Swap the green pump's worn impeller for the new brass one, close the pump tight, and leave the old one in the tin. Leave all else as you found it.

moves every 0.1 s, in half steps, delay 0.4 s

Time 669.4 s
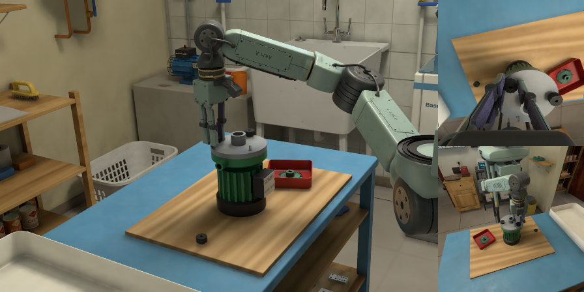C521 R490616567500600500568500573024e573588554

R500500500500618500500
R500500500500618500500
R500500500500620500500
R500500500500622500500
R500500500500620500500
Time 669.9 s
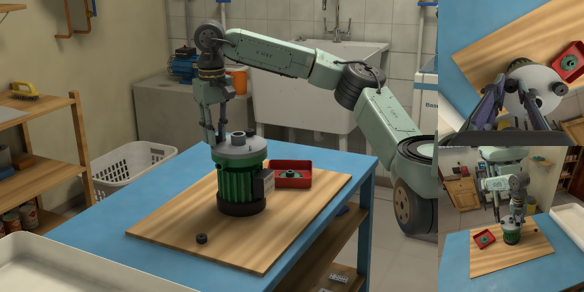C521 R490616567500600500584500554024e574585553

R498500500500620500500
R498500500500622500500
R498500500500622500500e500490494
R498500500500622500500
R499500502500620500500e500500500
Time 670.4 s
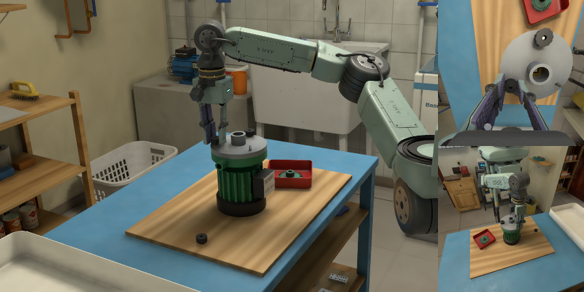C521 R490616567500600500580500440024e576580551

R500500502500622500500e499504502
R500500502500622500500e500500500
R500500502500622500500e500502502
R500500502500624500500
R500500502500620500500e500504502
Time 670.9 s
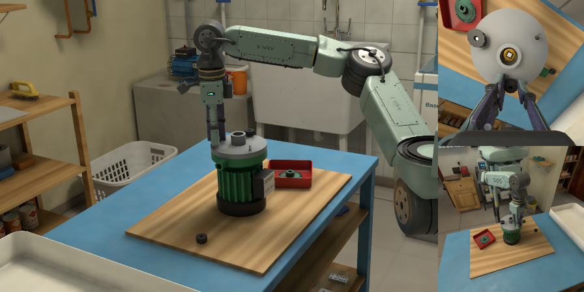C521 R490616566500600500481500402024e576577549

R500500502500620500500
R500500502500620500500e500504502
R500500502500622500500e500502500
R500500502500622500500e500502500
R502500501500616500511e500504502
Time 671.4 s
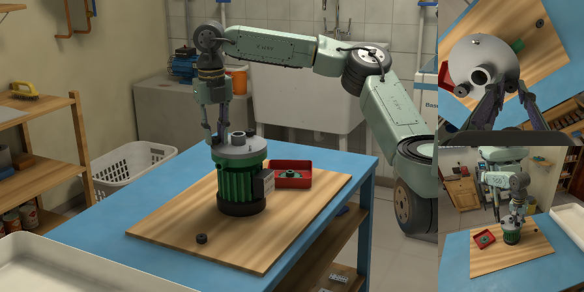C521 R490616566500600500403500475024e576577549

R502500501500570500500
R502500500500526500500
hold
hold
hold
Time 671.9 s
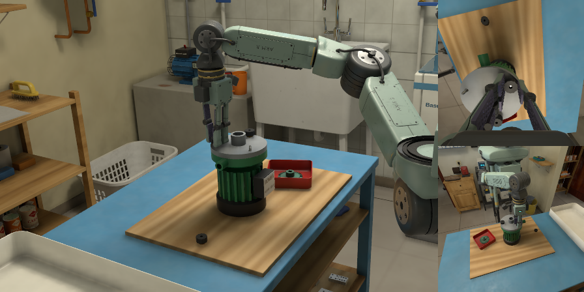C521 R490617566500600500427500568024e576577550

R500500500500448500500
R500500500500400500500
R498500500500382500500
R500502502500378500500
R500500500500380500500
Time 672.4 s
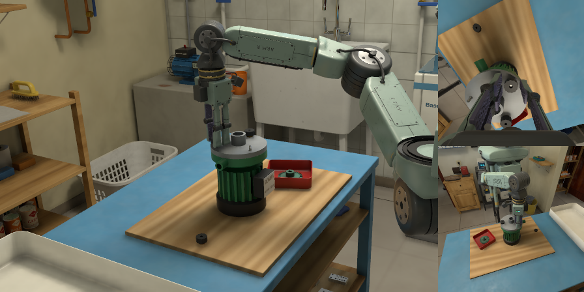C521 R490617567500600500443500582035e576577550

R500500500502378500500
R500500498502378500500
R500500498500378500500
R500500500500378500500
R500500502500380500500e500500500
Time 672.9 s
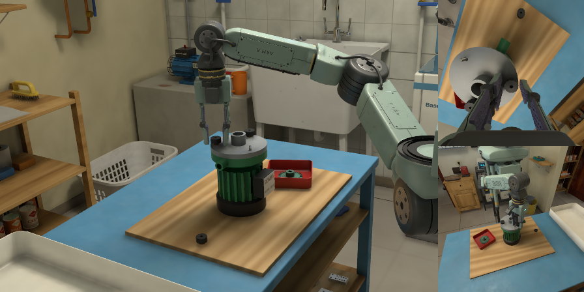C521 R490617567500600500400500505035e575583552

R500500500500378500500
R500500500500378500500e498502500
R500502500500380500500e502496500
R500500500500378500500
R500498500500380500500
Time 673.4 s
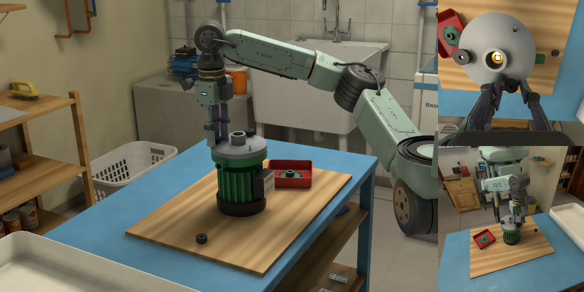C521 R490617567500600500462500408035e574587553

R500500500500378500500e501494498
R500502500502378500500
R502498500502378500500
R500500500500378500500e502498500
R498502500500380500500e501490498
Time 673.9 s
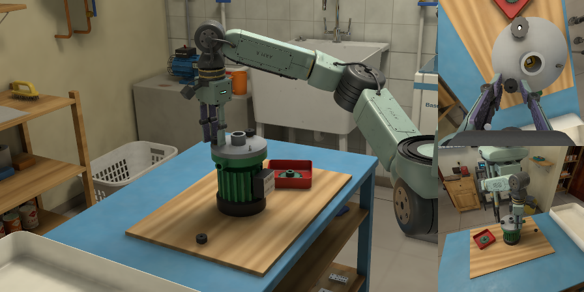C521 R490617567500600500567500426035e573588554

R500500500500378500500
R500500500500388498485
R500500500500430500500
R500500500500472500500
hold
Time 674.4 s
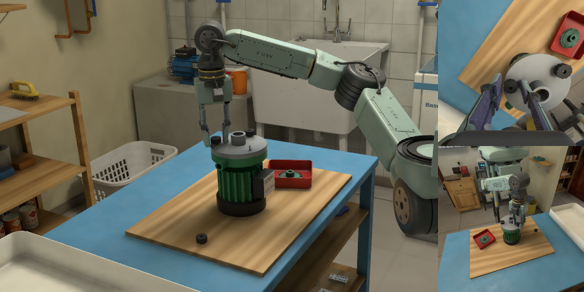C521 R490617567500600500596500528035e574586553

hold
hold
R500500500500508500495
R500500500500550500500
R500500500500594500500
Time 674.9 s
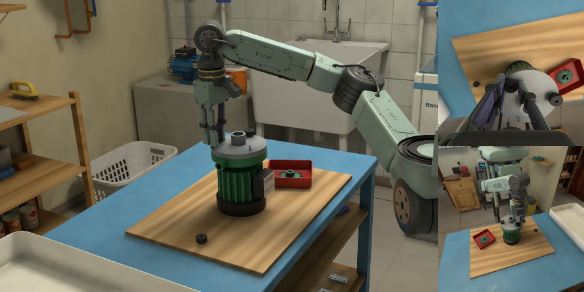C521 R490617567500600500568500574024e573588554

R500500500500618500500
R500500500500622500500
R500500500500622500500
R500500500500622500500
R500500500500622500500
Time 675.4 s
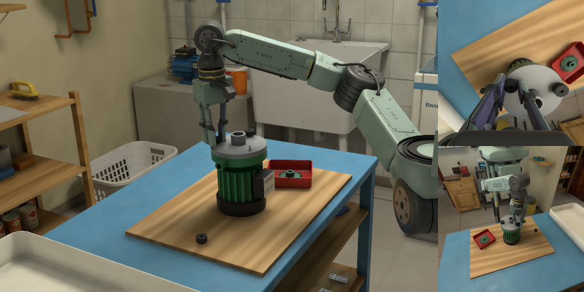C521 R490617567500600500589500546024e574587554

R500500500500620500500
R500500500500620500500e505470486
R500500502500622500500
R500500502500622500500e500488494
R500500502500620500500
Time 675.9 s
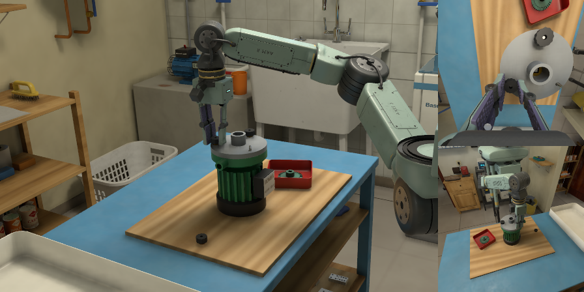C521 R490617566500600500579500439024e575581552

R500500502500622500500e498500500
R500500502500622500500e499504502
R500500502500622500500e499504502
R500500502500620500500e499504502
R500500502500622500500
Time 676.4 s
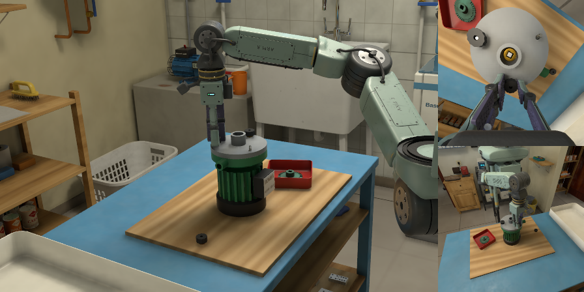C521 R490617566500600500482500402024e576576549

R500500502500622500500e500500500
R500500502500620500500
R500500502500620500500e500504502
R500500502500622500500e500504502
R500500500500616500511
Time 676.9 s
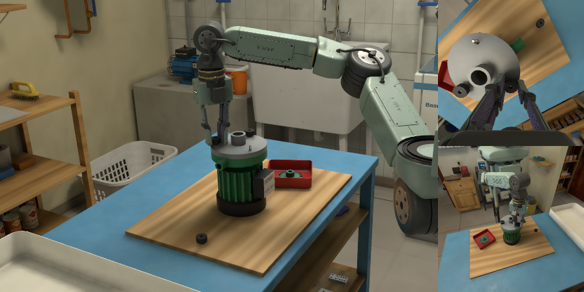C521 R490617566500600500403500475024e576576549

R502500500500574500500
R502500500500526500500
hold
R498500500500492500500
R498500500500450500500
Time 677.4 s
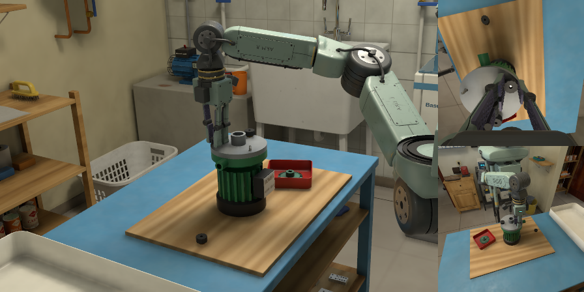C521 R490617567500600500426500567023e576576549

R500500500500404500500
R500500500500382500500
R500500500500378500500
R500500500500380500500
R500502500500378500500
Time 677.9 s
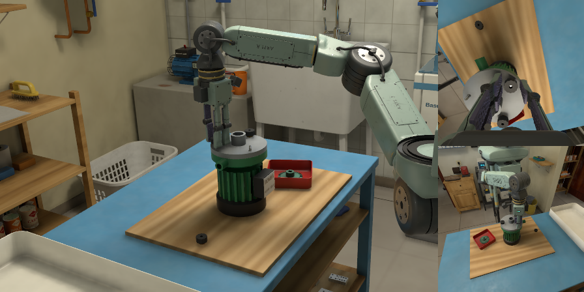C521 R490617567500600500437500578035e576576549

R500502500500378500500
R500500500500378500500
R500500500500380500500
R500500498500378500500
R500500500502378500500e498504500
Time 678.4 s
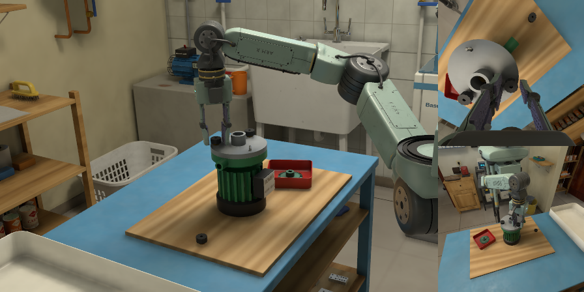C521 R490617567500600500402500482035e575582552

R500500500500380500500
R500500500500378500500
R500500500500378500500e502494500
R500500500500378500500
R500498500500378500500e500502500
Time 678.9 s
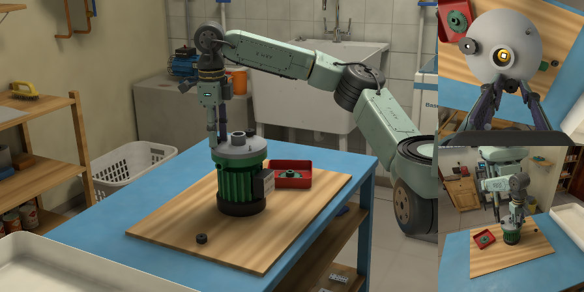C521 R490617567500600500483500401035e574587553

R500502500500380500500e501494498
R500500500500380500500e503490497
R500498500500380500500
R500500500500378500500e497508503
R500502500500380500500e501496498
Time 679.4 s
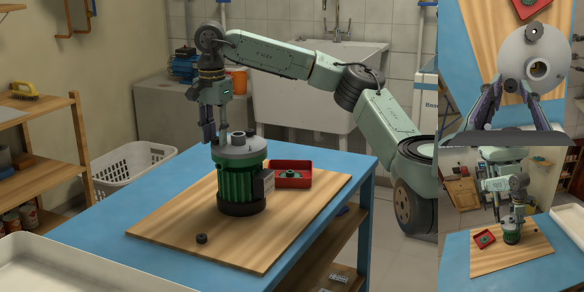C521 R490617566500600500582500443035e574587554

R500500500500386500465
R500498500500428500500
hold
hold
hold
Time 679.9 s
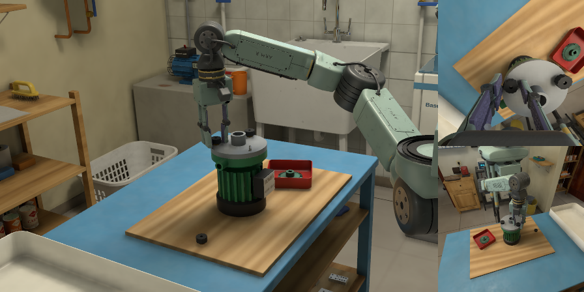C521 R490617567500600500587500549035e574587553

hold
hold
hold
hold
hold
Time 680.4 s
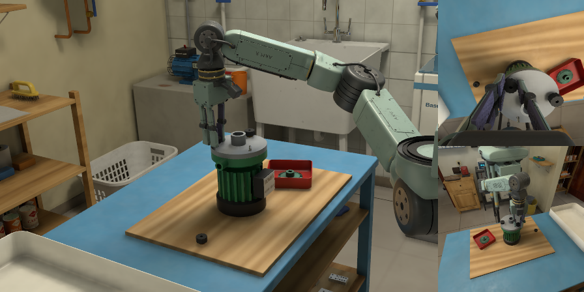C521 R490617567500600500568500573024e573587554

R500500500500548500500
R500500500500598500500
R500500500500620500500
R500500500500620500500
R500500500500620500500
R500500500500620500500e505470488
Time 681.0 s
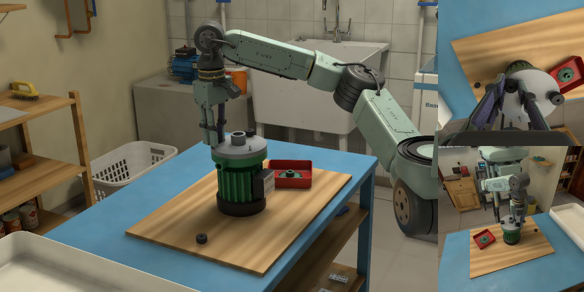C521 R490617567500600500577500564023e574587553

R500500500500620500500
R500500500500622500500
R500500500500620500500e500484494
R500500500500622500500e500496498
R500500500500622500500
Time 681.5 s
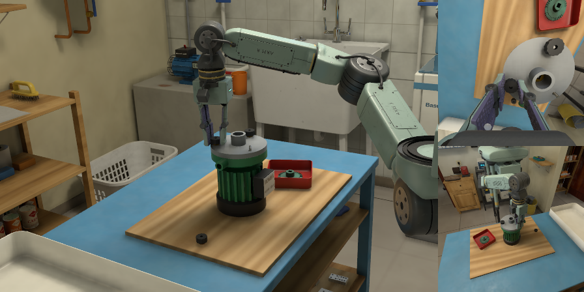C521 R490617567500600500591500459023e576581551

R500500500500620500500e498500500
R500500500500622500500
R500500502500620500500e498502500
R500502502500622500500e499504502
R500502502500622500500e500500500
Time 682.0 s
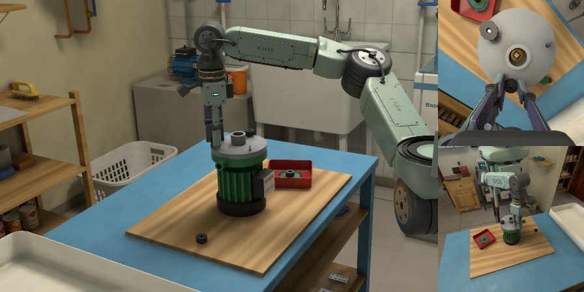C521 R490617566500600500504500400023e576577549

R500502502500622500500e500502500
R500502502500620500500
R500502502500620500500e500504502
R500502502500620500500
R500502502500604502500e502500501
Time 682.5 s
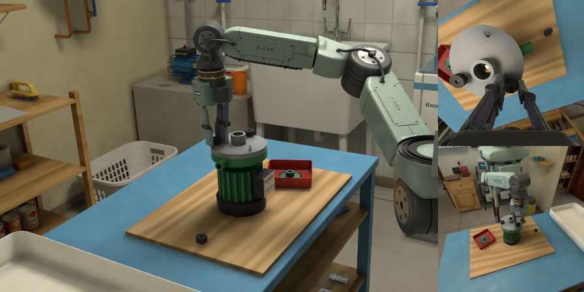C521 R490617566500600500411500453023e576577549

R500502502500586502500e501510506
R500500502500552500500
R500500502500522500500
hold
hold
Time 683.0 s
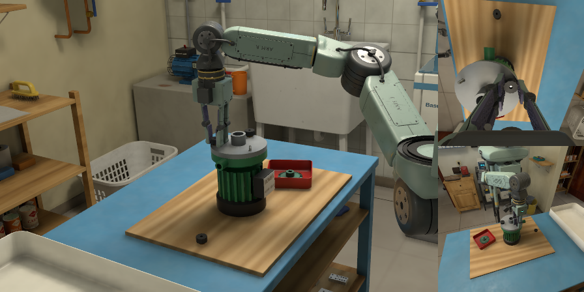C521 R490617566500600500416500555023e576576549

R502500500500502500512
hold
hold
R500500500
hold
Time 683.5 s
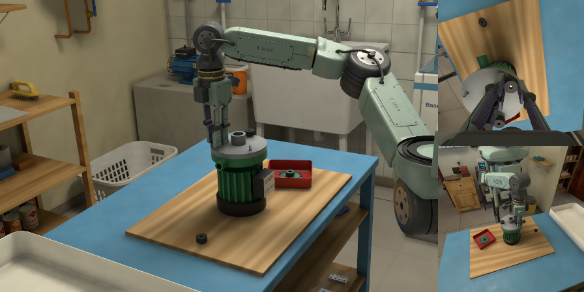C521 R490617567500600500431500572023e576577550

hold
R500496500
R500480500
R499462496500496500505
R495454481500482500500
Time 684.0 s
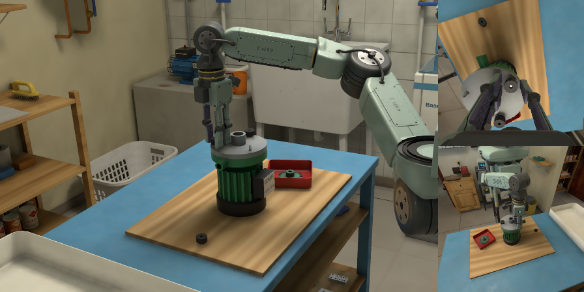C521 R490617567500600500431500573035e576577550

R490458459500462500500
R483472432500432500500
R479490410500410500500
R477502401500400500500
R474504397500396500500
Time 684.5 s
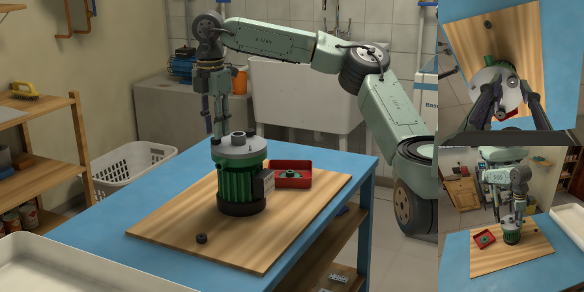C521 R489610564500600500425500566035e574575548

R477508401500394500500e462526506
R479516410500394500500
R482534428498396500500
R486550444498396499500
R490570461500392498500e483544515
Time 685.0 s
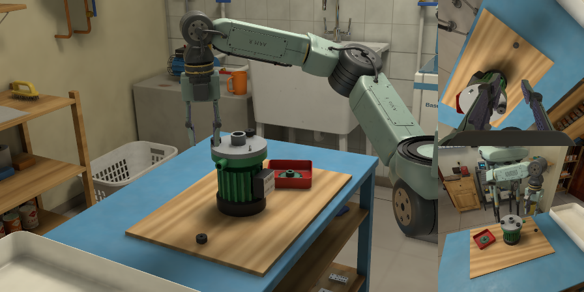C521 R484607542500600501400500496040e569575547

R495584479500396500500e498540515
R498598490498406500500e509542518
R499604496498422500500e512536515
R500604500500452500500e512536515
R502594501
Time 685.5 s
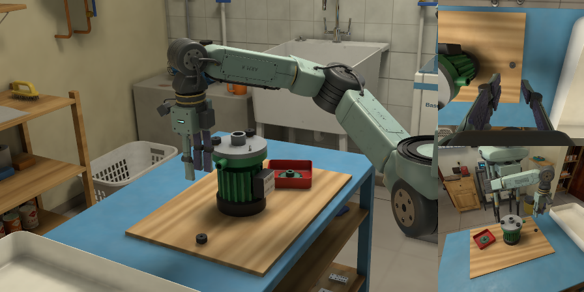C521 R480621523500600501457501410040e561586550

R500568502
R500546500
R500522498
hold
hold
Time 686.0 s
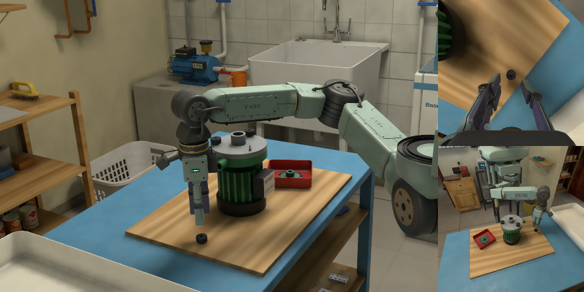C521 R480647523500600501503501400040e563596554

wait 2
R500512502498498500496
R500526502
R500532500
R500530498
R500528500
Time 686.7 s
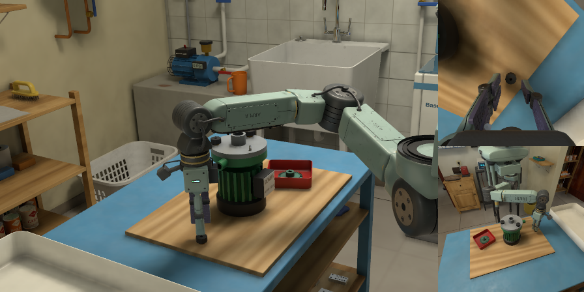C521 R480651523500600501502501400040e563599555

R500522500
R500514500
hold
hold
R500498500500500500482
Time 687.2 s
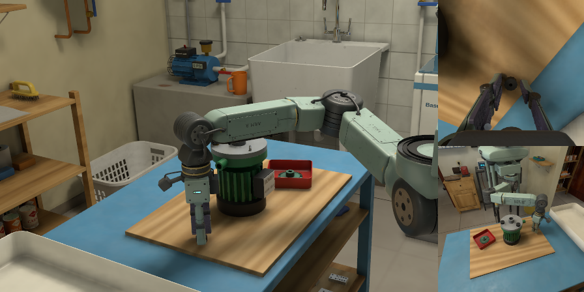C521 R480658523500600500503500400036e564603556

hold
R500500500
hold
hold
hold
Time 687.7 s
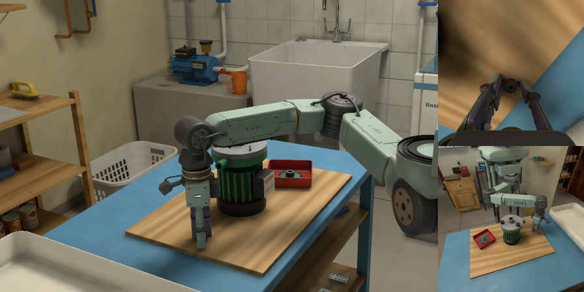C521 R480660523500600500503500400035e564604556

R500500500500500500493
R500500500500500500504
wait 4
R500480500
R500456500500496500500
R500426500500476500500
R500404500500452500500
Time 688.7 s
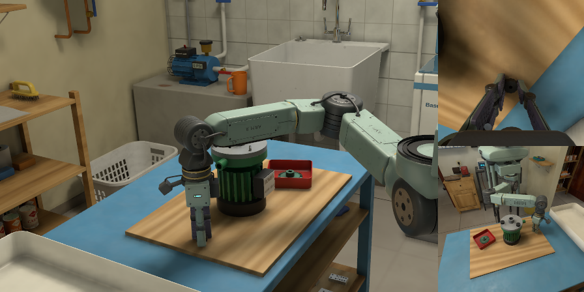C521 R480660523500600500503500400023e564604556

R500386500500424500500
R500380502502406500500e493438479
R503378503502396500500e492438477
R508382506500396500500
R520398522500392498500e505466488
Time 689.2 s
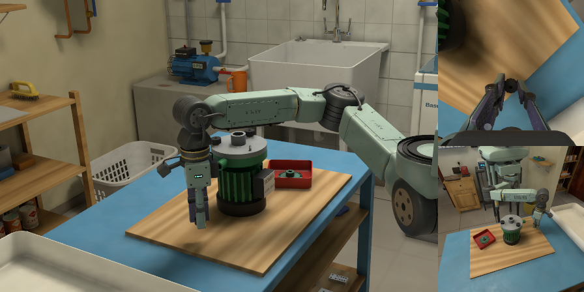C521 R480649523500600500515500401023e564598555

R537420538500392498500e526470496
R556448556500392500500e557474504
R570470573500392500500e575490512
R581488583502394500500e584502516
R584498586502398500500e581516517
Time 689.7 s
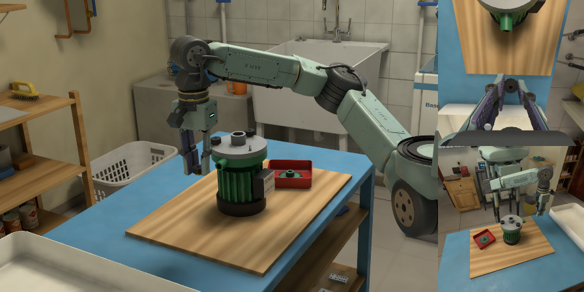C521 R482615525500600500591500458023e563585550

R580506579501408498500e584502505
R566510566500422498500e575490495
R542520543500448500500e551500499
R520528522500474500500
R506522507
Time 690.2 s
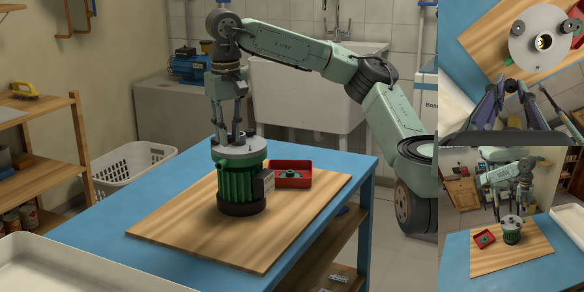C521 R500607544499600500586501551023e582584553

hold
hold
hold
hold
R498502500
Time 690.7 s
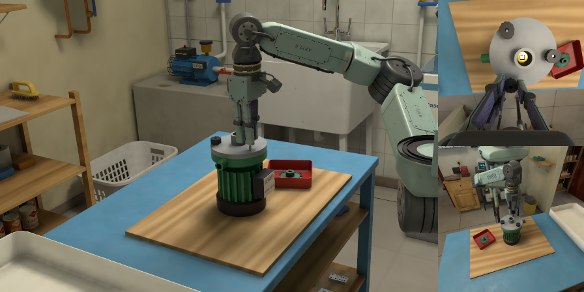C521 R510612554500600499559500581023e594585554

R500504500
R500506500
R500508500
R500510500
R500510500
R500510500
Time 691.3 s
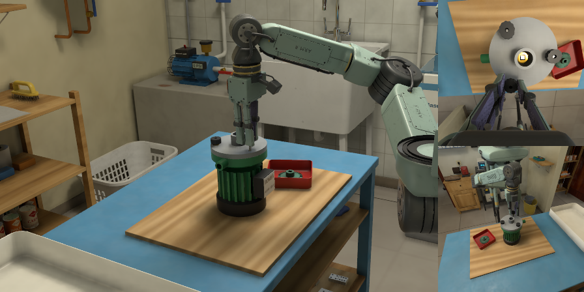C521 R510613554500600500559500581023e594585554

R500510500
R500514500
R500512500
R500508500
hold
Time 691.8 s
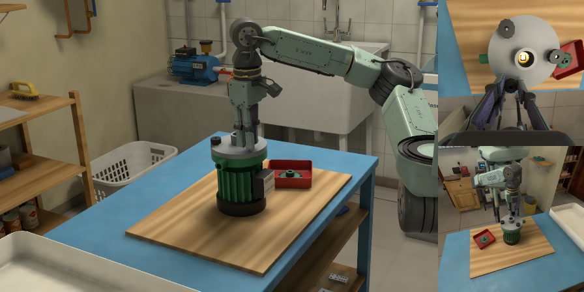C521 R510615554500600500559500581023e594586554

hold
R498504500500550500500
R498504500500598500500
R498504500500618500500e513456480
R498504500500622500500
R498504500500622500500e507476488
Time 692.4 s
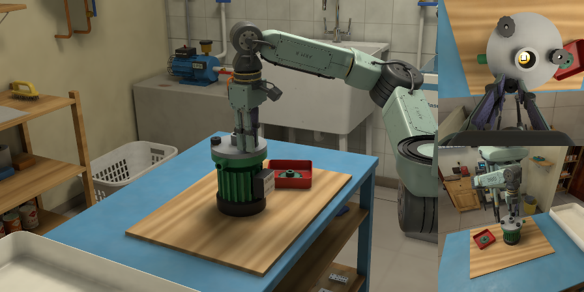C521 R510616554500600500559500581023e595587555

R498504500500620500500e502486493
R498504500500624500500e500498498
R498504500500622500500e497510505
R496504501500624500500e497504503
R497504503500624500500e497504503
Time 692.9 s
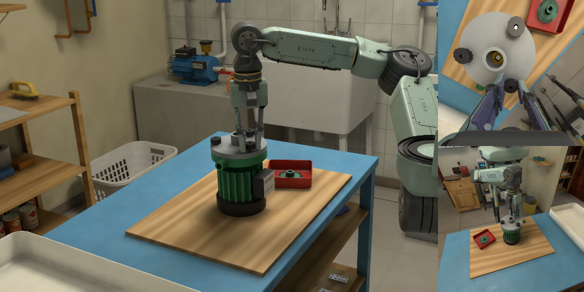C521 R511616554500600500600500504023e598578551

R497504503500622500500e500498498
R497504503500624500500e498502500
R499504502500622500500e499502502
R499504502500624500500e500500500
R499504502500622500500e498502500
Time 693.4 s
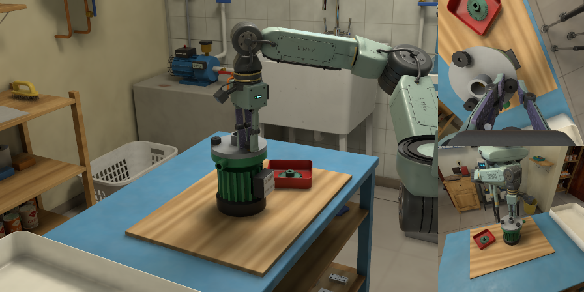C521 R511616554500600500538500407023e598579551

R499504502500622500500e500498498
R499504502500624500500e500502502
R499504502500624500500e500500500
R499504502500622500500e500500500
R499504502500624500500e500504502
